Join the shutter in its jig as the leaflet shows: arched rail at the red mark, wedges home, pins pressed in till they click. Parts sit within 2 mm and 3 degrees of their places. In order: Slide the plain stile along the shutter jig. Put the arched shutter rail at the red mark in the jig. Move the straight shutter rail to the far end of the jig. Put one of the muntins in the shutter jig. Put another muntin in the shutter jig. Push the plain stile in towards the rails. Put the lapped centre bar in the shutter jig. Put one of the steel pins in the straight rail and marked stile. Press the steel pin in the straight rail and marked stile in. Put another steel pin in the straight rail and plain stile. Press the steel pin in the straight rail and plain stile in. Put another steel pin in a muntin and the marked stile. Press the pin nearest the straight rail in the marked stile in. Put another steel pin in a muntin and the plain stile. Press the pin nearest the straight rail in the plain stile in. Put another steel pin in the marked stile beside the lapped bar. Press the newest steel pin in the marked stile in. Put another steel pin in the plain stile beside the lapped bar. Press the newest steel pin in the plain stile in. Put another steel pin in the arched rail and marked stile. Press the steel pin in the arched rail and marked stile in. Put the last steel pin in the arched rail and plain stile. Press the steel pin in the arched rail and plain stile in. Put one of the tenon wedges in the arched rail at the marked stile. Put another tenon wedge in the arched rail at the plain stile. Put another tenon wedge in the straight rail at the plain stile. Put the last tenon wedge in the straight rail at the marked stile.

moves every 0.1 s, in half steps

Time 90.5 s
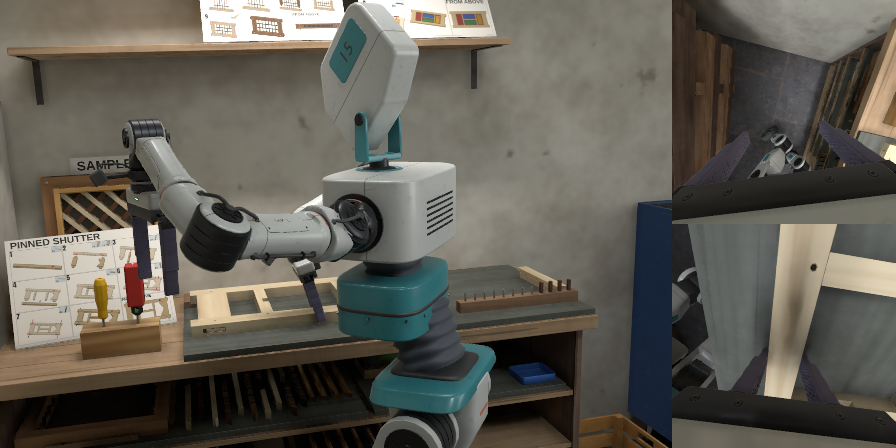C511 R483644688526596506478500598054e521556729 L415578544500600500443500582128e454545489

hold
R500502503
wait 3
R500502503500500500516
hold
hold
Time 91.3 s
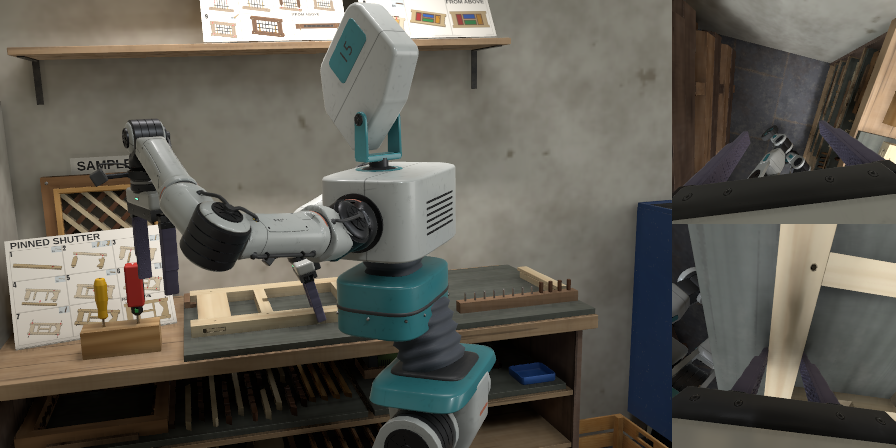C511 R483644688526596506478500598054e521556729 L415578544500600500443500582128e454545489

hold
hold
hold
hold
hold
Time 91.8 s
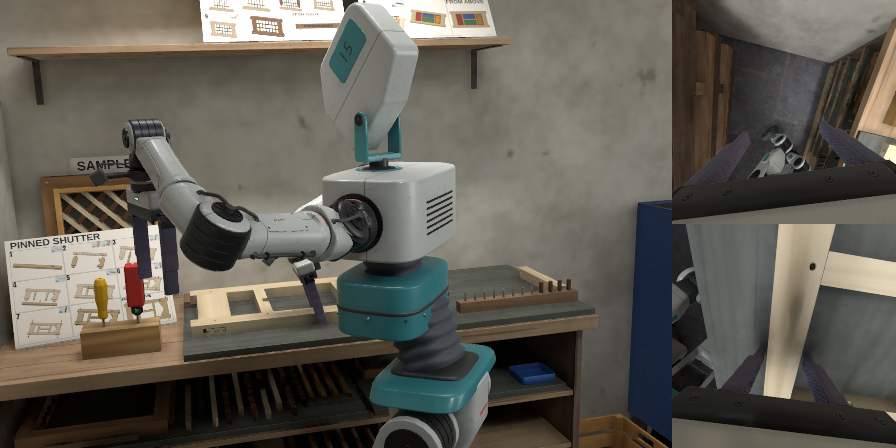C511 R483644688526596506478500598070e521557729 L415578544500600500443500582128e454545489

R500488500
R500474500
R502462501
R506456505502502501478
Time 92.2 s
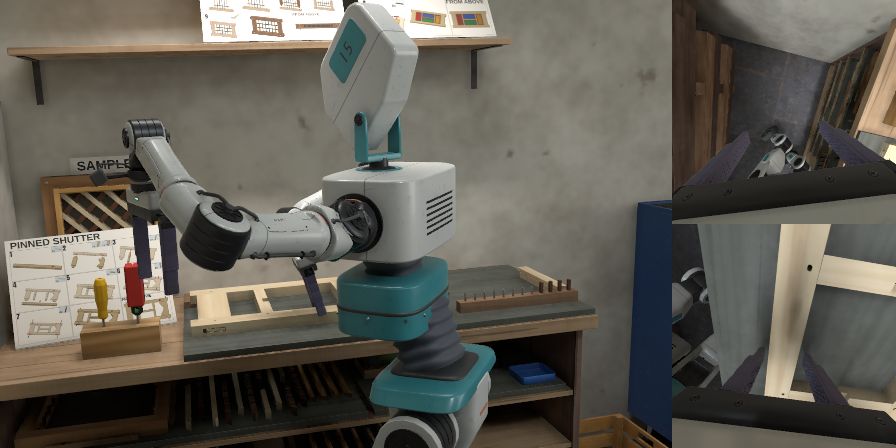C511 R483638688526597506478500598070e522554730 L415578544500600500443500582128e454545489

R524460524502508501500
R543470546503514502500
R563484566505520504500
R577494580506524505500
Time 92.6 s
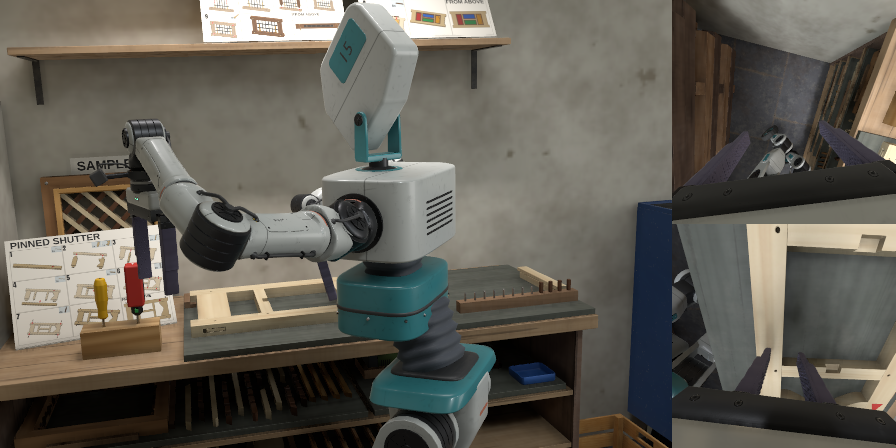C511 R494633700523597506490496599048e537552735 L415578544500600500443500582128e454545489

R586500585505528506500
R590502583505528506500
R596502579505528504500
R599502574505528504500
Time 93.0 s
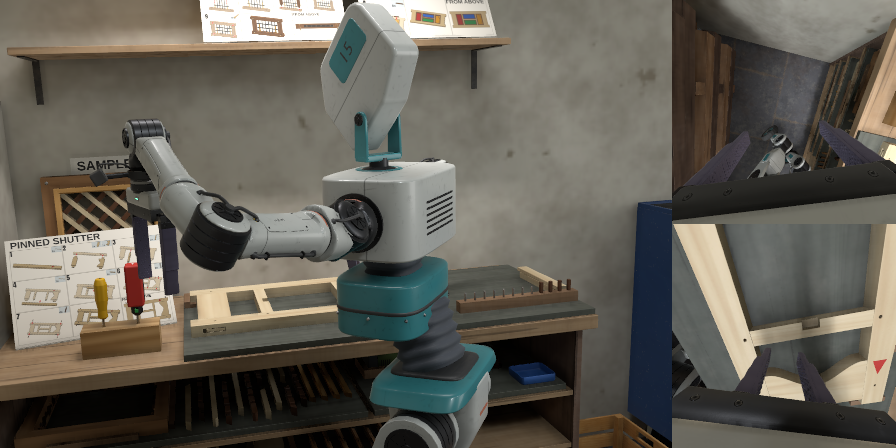C511 R514633718519598504512494599048e569555735 L415578544500600500443500582128e454545489

R601502568506530505500
R606502562506530505500
R608502556505530504500e616532428
R611502553505530504500e609532418
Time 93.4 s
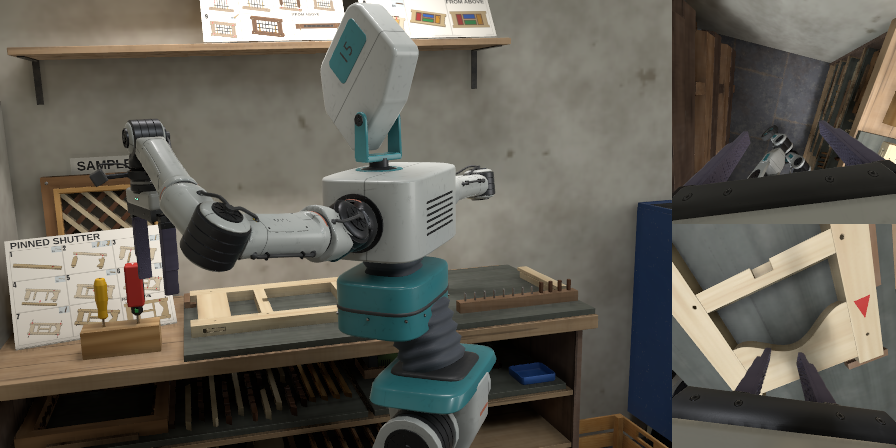C511 R537633731515599503535492593048e599561722 L415578544500600500443500582128e454545489

R613502547505530504500e597528411
R617502542505530504500e582524407
R616502537504530505500e567520407
R618502534504530505500e555514409
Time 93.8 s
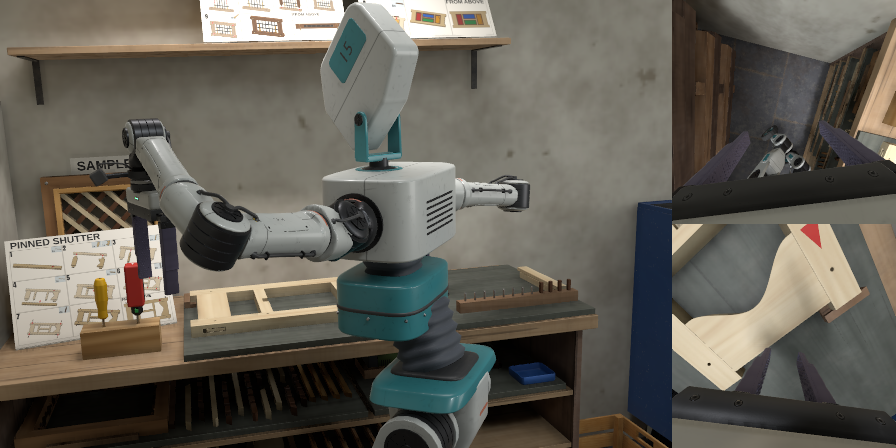C511 R563634740511599502556492583048e618567701 L415578544500600500443500582128e454545489

R620502528503530502500e546508414
R621502523503528502500e536504421
R621502520502528504500e527504430
R621502518502530504500e519506439
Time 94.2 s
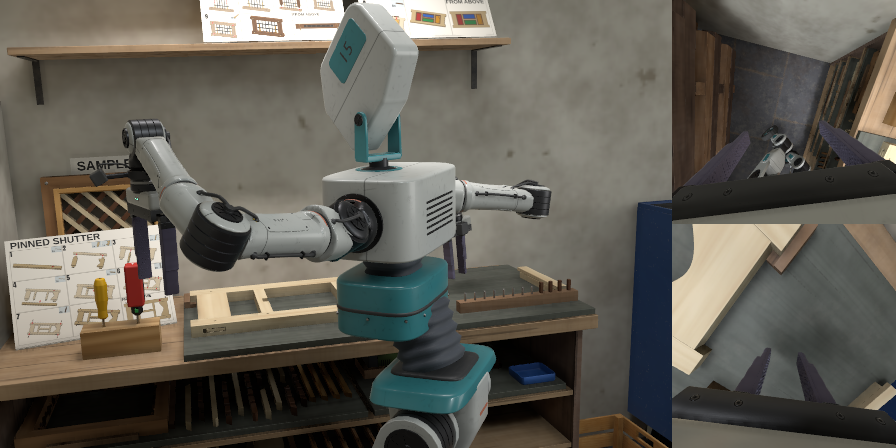C511 R590634745508600502573493568048e626568683 L415578544500600500443500582128e454545489

R621502518502530504500e514504450
R622500516502528504500e508504463
R620500515502528504500e506498472
R620502515502530504500e504496485
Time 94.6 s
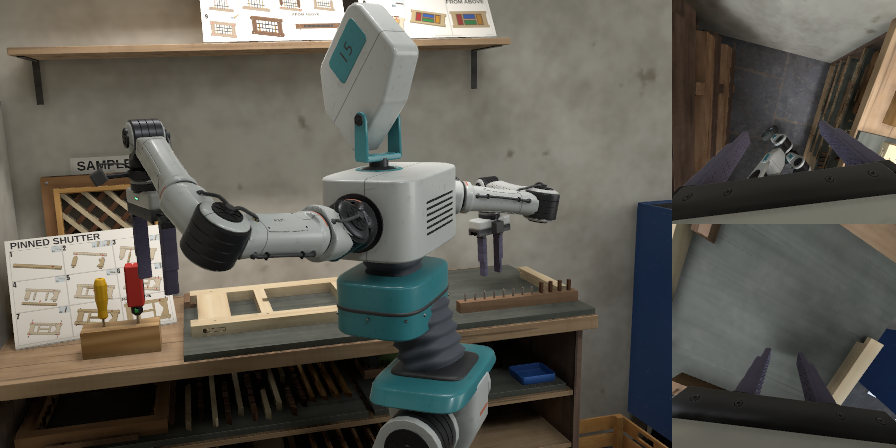C511 R617634748504600501587496550048e628569674 L415578544500600500443500582128e454545489

R619502516500528503500e500498500
R616502517500528503500e497498513
R606502517502526501500e496498522
R593502514500522500500
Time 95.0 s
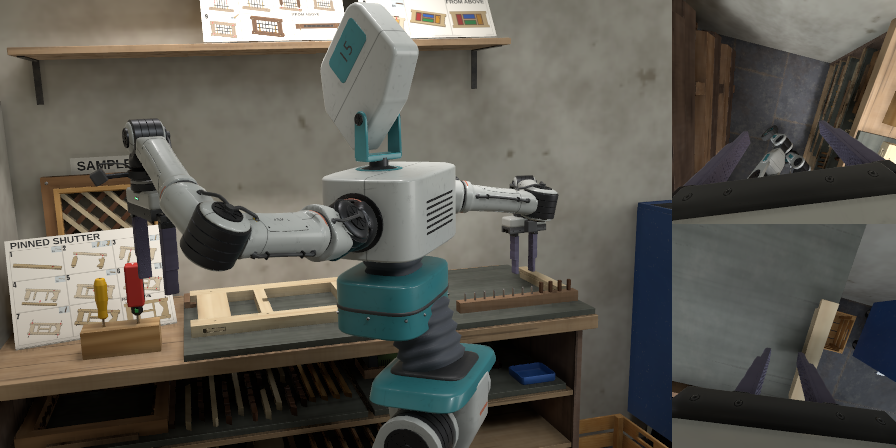C511 R642635751500600500595500531048e628569676 L415578544500600500443500582128e454544489

R574504512500518500500
R555506510500514500500
R535506510501508498500
R519506508501504498500
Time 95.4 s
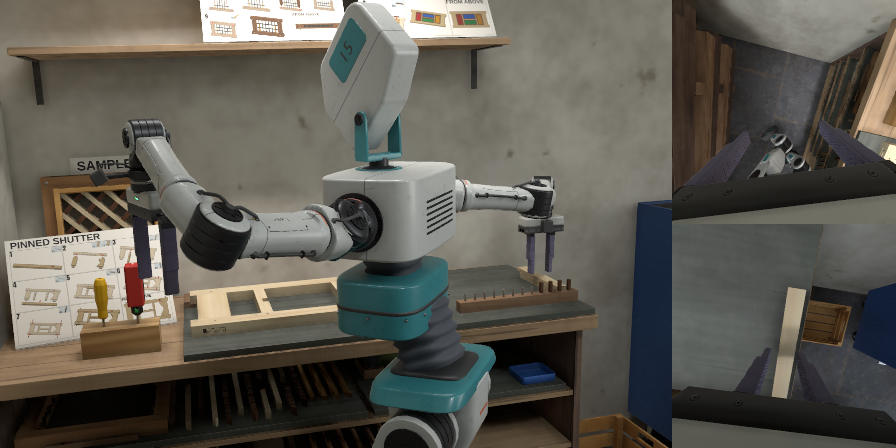C511 R653636753499600500597501522048e626568682 L415578544500600500443500582128e454544489

R508504503
hold
hold
hold
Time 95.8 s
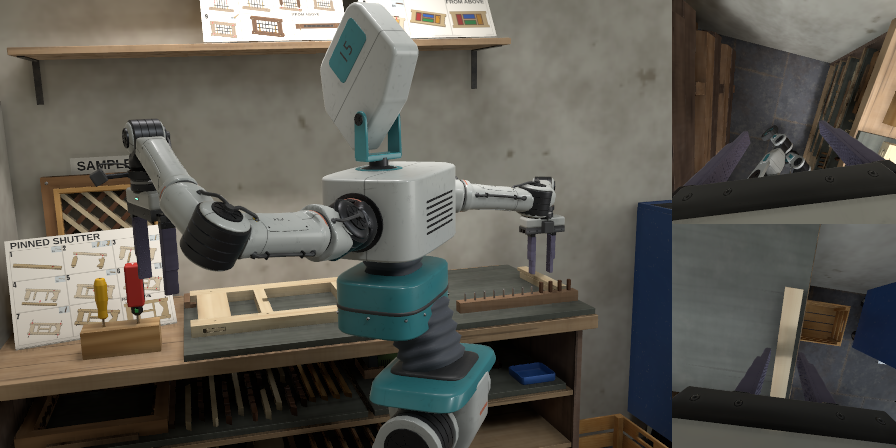C511 R653637753500600500598500522048e626568683 L415578544500600500443500582128e454544489

hold
R500508500
R500520500
R500530500
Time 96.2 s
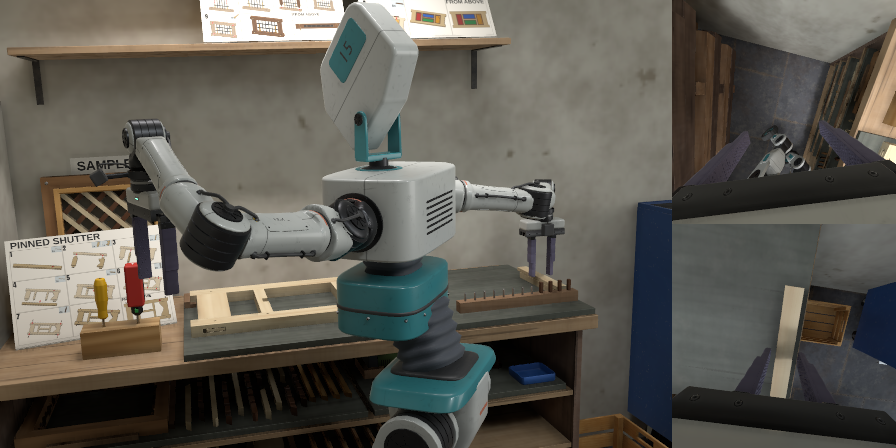C511 R653640753500600500598500522048e626568683 L415578544500600500443500582128e454544489

R500536500
R500528500
R500518500
R500508500
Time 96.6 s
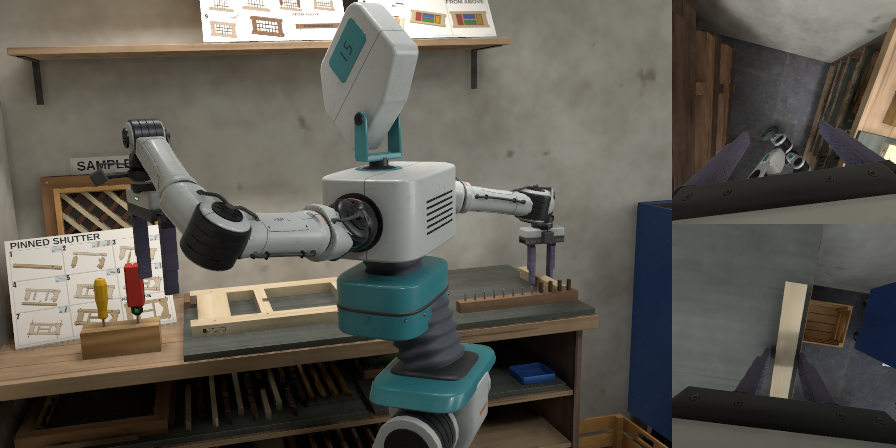C511 R653645753500600500598500522048e625571683 L415578544500600500443500582128e454544489

R500502500
hold
R500500500500500500460
R500500500500500500460
R500500500500500500460
R500500500500500500460
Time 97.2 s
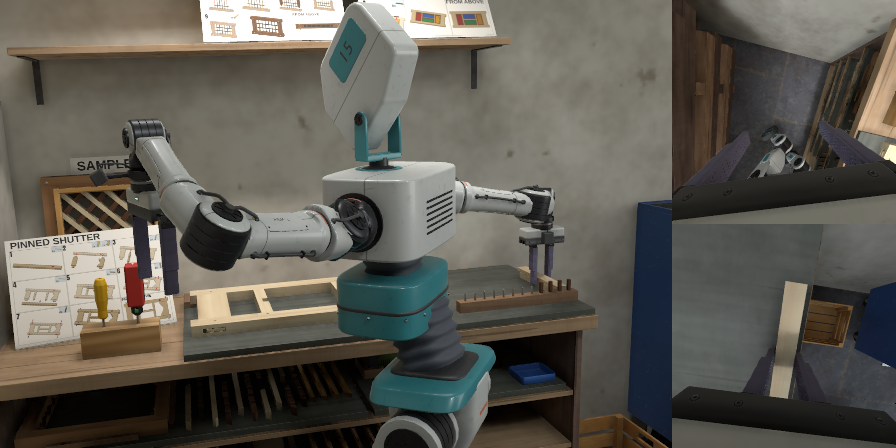C511 R653645753500600500598500522031e625571683 L415578544500600500443500582128e454544489

R500500500500500500490
R500500500500500500490
R500500500500500500490
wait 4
R498488499
R493474499500498500500e504494495
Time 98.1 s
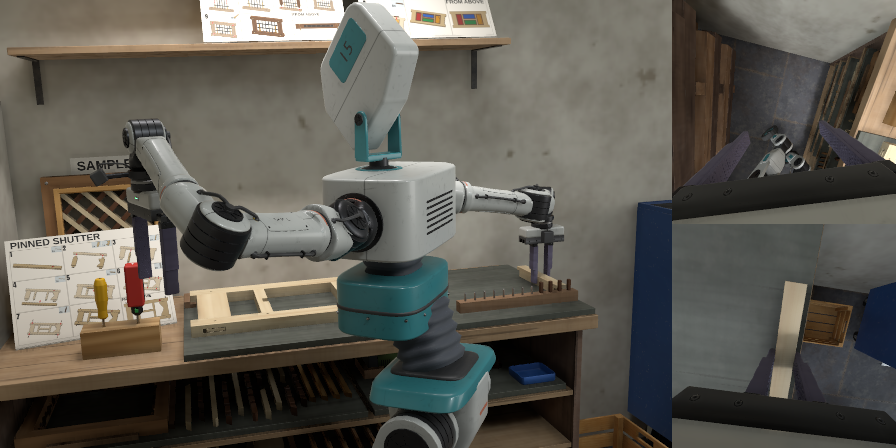C511 R653643753500600500597500522031e626571683 L415578544500600500443500582128e454544489

R471458495500492500500e508492483
R443452491500486500500
R411460484500478500500
R385478479499472502500
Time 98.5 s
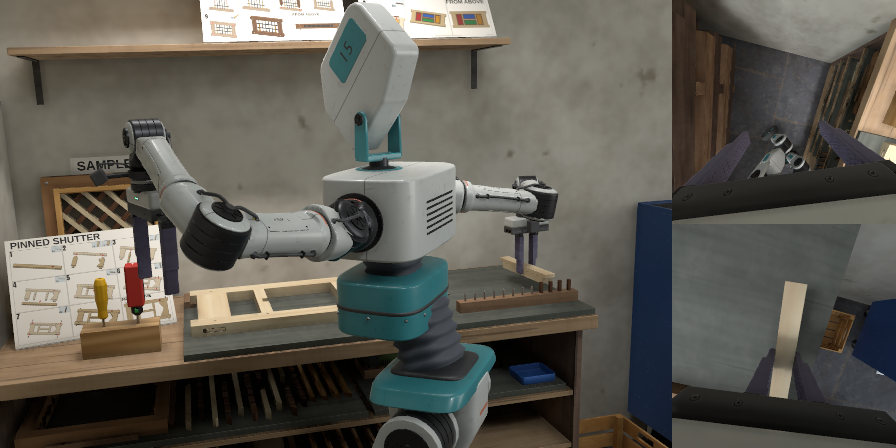C511 R638635750501600501594499535031e628568676 L415578544500600500443500582128e454544489

R375490479499470502500e505504474
R372496479499468502500e504490488
R369500477498468503500
R367502475498468503500
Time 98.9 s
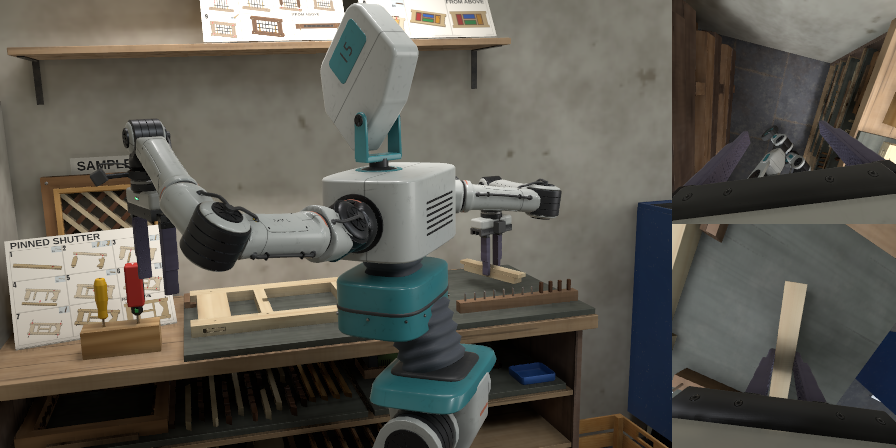C511 R610634745501600500583499556031e629567672 L415578544500600500443500582128e454545489

R368500478499468502500
R369500479499468502500e493506532
R369500479498468503500e488512544
R369500479498468503500e484506556
